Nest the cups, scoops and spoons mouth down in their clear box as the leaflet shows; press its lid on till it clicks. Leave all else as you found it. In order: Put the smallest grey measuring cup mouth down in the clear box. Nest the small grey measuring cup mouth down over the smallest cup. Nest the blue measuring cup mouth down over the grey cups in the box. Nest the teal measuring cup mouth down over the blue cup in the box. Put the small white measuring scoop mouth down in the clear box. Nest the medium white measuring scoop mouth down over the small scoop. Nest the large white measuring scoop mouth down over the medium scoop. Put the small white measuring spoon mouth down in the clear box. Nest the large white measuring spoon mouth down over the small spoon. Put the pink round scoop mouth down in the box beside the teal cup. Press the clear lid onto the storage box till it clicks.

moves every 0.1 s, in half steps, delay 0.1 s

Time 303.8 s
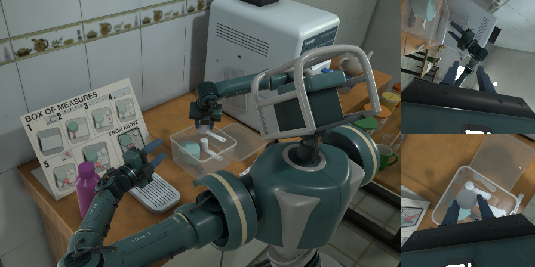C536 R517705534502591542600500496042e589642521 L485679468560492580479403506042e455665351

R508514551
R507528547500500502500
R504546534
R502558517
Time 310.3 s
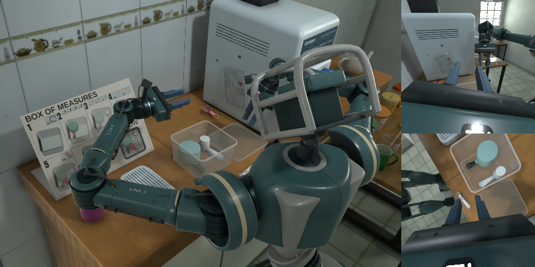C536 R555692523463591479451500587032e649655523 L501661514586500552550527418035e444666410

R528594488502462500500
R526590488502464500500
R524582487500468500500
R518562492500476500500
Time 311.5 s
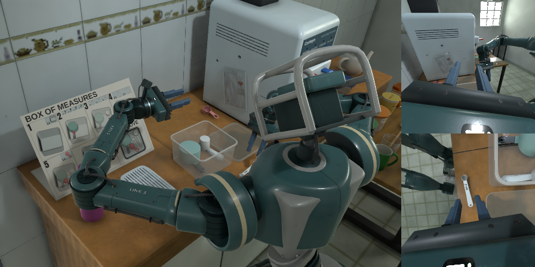C536 R564723518474590467421500561032e652667522 L501661514586500552550527418035e444667410

R493556486500498500500
R492556484
R489546485
R491530487e486506505
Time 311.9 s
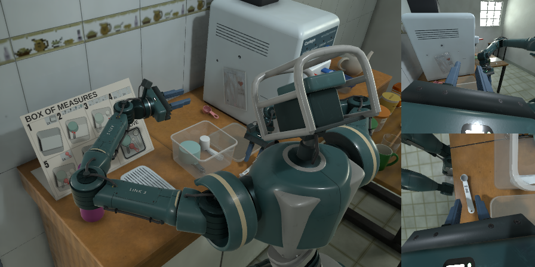C536 R562735515474590466420500561032e649671523 L501661514586500552550527418035e444667410

R494518492e491498504
R499508498e498496501
Re500500500
R500498500
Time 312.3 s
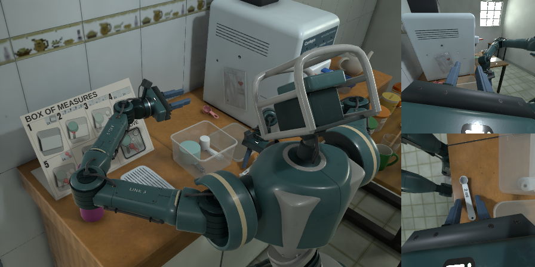C536 R561738513474590466420500561032e648671524 L501661514586500552550527418035e444666410

hold
hold
hold
R500502500
R500506500
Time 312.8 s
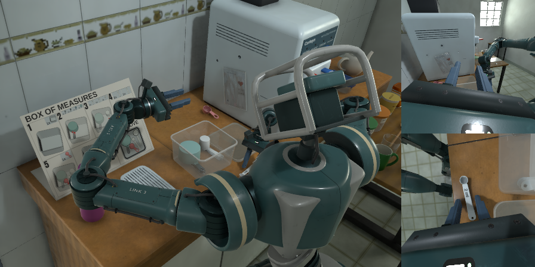C536 R561738513474590466420500561032e648671524 L501661514586500552550527418035e444667410

R500508500
R500508500
R500508500
R500508500
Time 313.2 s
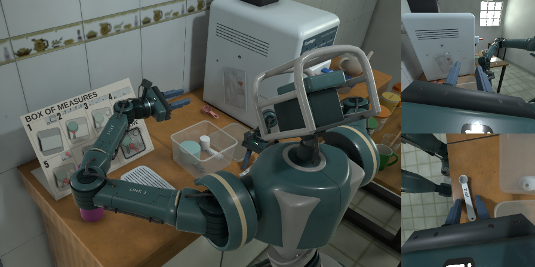C536 R561740513474590466421500561032e648671524 L501661514586500552550527418035e444667410

R500500500
hold
hold
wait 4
R500498500500500498476
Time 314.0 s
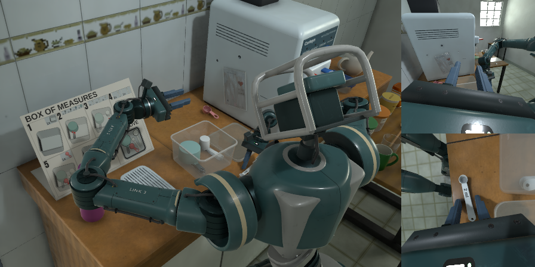C536 R561740513474590466420500561032e648672524 L501661514586500552550527418035e444667410

hold
hold
hold
hold
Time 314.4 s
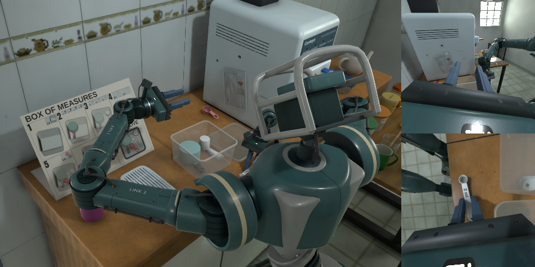C536 R561739513475591466421500561014e648671524 L501661514586500552550527418035e444667410

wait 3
R500490500
R500476500
R498460500498502501500
R496448499496504501500
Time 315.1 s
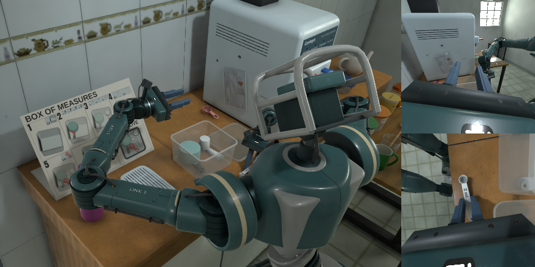C536 R561737513474591466420500561014e648671524 L501661514586500552550527418035e444667410

R490446498489508501500
R483448496481512501500
R477454494475518502500
R473460493472520503500
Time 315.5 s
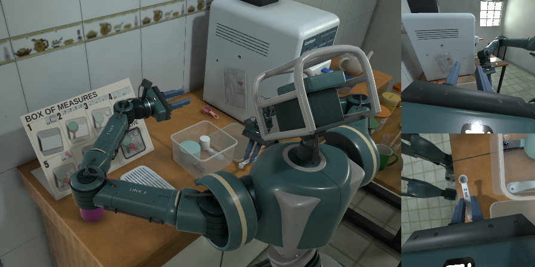C536 R558724513471586459425506566014e648668524 L501661514586500552550527418035e444667410

R473462493470522503500
R473462491470522503500
R473462493470522503500
R470462495470522503500
